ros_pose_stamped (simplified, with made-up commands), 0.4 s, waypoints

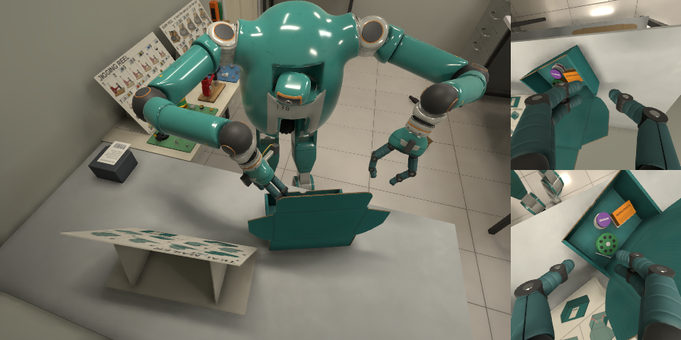R 470 -111 969, -4 33 -94, 71 67 21, 59, tips 0 -41 145, 12 37 147, -12 35 147. L 440 213 977, 22 -31 -93, 50 85 -16, 38, tips 0 28 145, 12 -27 147, -12 -27 147. Base. Camera 894 -148 1580, -64 -1 -77, 4 100 -4
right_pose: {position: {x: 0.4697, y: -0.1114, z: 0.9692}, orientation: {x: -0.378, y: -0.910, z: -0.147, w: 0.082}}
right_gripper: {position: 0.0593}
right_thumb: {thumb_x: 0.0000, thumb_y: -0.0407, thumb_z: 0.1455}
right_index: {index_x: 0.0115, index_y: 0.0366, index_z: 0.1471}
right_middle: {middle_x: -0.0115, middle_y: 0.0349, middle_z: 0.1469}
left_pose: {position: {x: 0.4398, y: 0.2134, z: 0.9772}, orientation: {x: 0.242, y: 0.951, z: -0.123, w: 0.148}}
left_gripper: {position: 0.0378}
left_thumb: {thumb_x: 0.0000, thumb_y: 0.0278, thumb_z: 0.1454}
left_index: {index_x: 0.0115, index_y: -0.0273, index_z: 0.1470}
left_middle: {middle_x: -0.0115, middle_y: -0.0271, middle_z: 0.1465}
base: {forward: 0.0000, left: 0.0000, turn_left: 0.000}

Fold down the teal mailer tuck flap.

right_pose: {position: {x: 0.4639, y: -0.1809, z: 1.0226}, orientation: {x: -0.465, y: -0.798, z: -0.303, w: 0.234}}
right_gripper: {position: 0.0459}
right_thumb: {thumb_x: 0.0000, thumb_y: -0.0325, thumb_z: 0.1455}
right_index: {index_x: 0.0115, index_y: 0.0265, index_z: 0.1466}
right_middle: {middle_x: -0.0115, middle_y: 0.0257, middle_z: 0.1464}
left_pose: {position: {x: 0.5006, y: 0.2132, z: 0.9982}, orientation: {x: 0.472, y: 0.844, z: -0.177, w: 0.183}}
left_gripper: {position: 0.0381}
left_thumb: {thumb_x: 0.0000, thumb_y: 0.0277, thumb_z: 0.1453}
left_index: {index_x: 0.0115, index_y: -0.0274, index_z: 0.1469}
left_middle: {middle_x: -0.0115, middle_y: -0.0272, middle_z: 0.1465}
base: {forward: 0.0000, left: 0.0003, turn_left: 0.000}
